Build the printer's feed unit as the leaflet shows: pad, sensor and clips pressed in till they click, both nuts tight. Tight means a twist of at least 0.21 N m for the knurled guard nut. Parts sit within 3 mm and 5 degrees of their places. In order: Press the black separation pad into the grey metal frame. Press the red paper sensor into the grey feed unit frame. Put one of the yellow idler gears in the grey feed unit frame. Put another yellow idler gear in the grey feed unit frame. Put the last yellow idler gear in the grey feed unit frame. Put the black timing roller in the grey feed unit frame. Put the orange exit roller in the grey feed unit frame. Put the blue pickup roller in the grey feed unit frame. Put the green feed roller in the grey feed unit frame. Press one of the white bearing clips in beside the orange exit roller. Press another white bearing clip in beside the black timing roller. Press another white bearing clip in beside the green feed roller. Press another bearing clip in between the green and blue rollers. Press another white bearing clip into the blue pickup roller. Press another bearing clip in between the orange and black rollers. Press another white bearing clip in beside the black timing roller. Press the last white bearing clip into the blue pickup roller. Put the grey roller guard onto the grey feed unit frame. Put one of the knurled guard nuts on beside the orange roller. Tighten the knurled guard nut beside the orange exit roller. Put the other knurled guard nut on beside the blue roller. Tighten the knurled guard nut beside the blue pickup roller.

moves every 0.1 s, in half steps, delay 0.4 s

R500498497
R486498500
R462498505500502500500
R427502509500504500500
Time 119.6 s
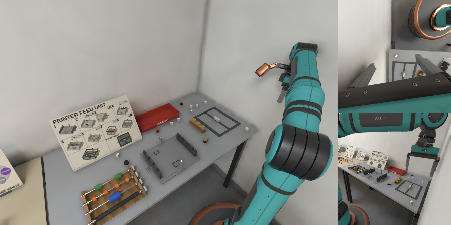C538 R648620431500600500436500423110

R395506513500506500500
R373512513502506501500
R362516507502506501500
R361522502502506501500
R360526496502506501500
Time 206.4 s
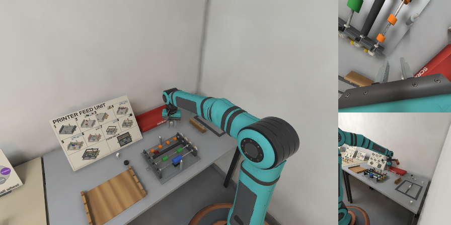C538 R501680443500600499400500504031

R501528516
R500510503
hold
hold
hold
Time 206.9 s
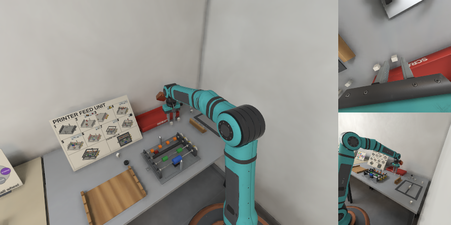C538 R501688468500600499408499461031

R500508497501494498500
R500518497501488498500
R500524497
R501522498
R501514498
R500508497
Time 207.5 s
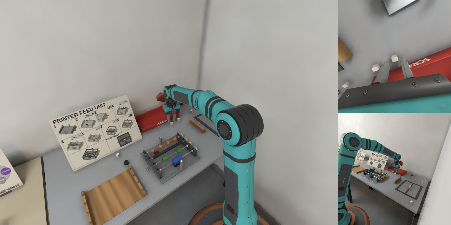C538 R501690468500600500408500460031

hold
hold
hold
R501496498500500500469
hold
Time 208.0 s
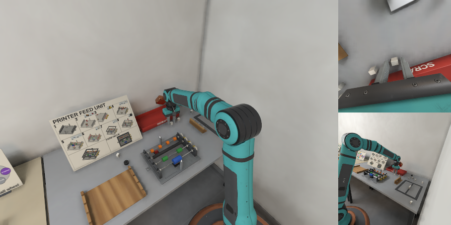C538 R501695468500600500410500456031

hold
hold
hold
hold
hold
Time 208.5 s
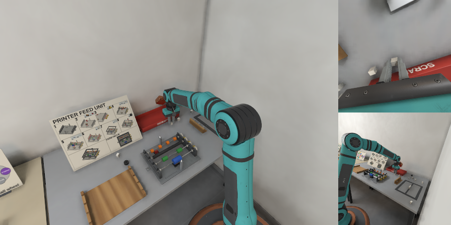C538 R501695468500600500410500456017

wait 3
R504478488502504501500
R506460477502514501500
R513448455500538500500
R518448434500562500500
R522452420500580500500
R524454414500586500500
R524460414498588499500
R524464414498588499500
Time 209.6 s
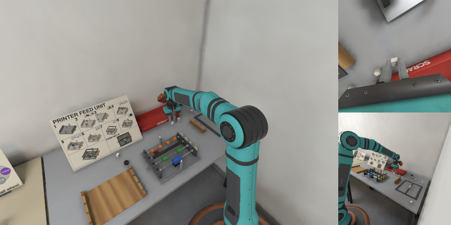C538 R502690465500600500406500466017

R524468414498588499500
R524472414500586500500
R522482425500578500500
R518490437498566499500
R513506455498544499500
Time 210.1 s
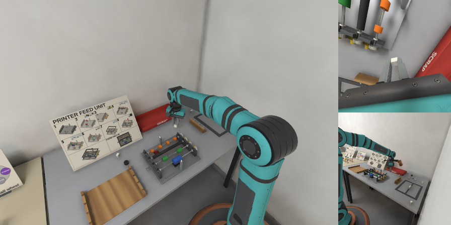C538 R508680444500600500408500540017

R509516470498524499500
R504516483
hold
hold
hold
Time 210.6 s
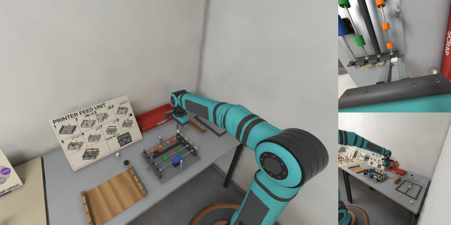C538 R512678429500600500441500581017

R503500500
R504502501
R504504501
R503506500
R501506498
R501508498
